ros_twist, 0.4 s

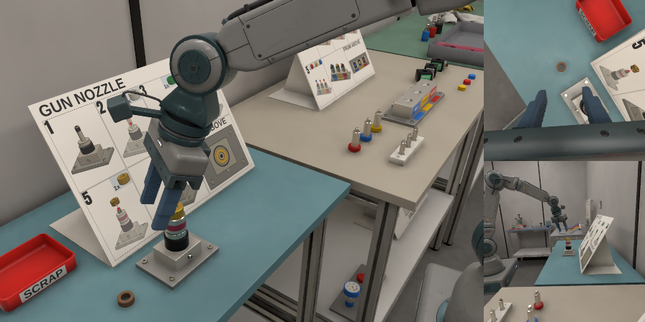R 544 178 169, 29 23 -93, 79 -61 9, 49. Camera 206 574 547, 39 -77 -51, -89 -45 0

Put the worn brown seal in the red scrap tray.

twist: {linear: {x: 0.032, y: 0.062, z: -0.121}, angular: {x: 0.32, y: -0.25, z: -0.54}}
gripper: {position: 0.049}
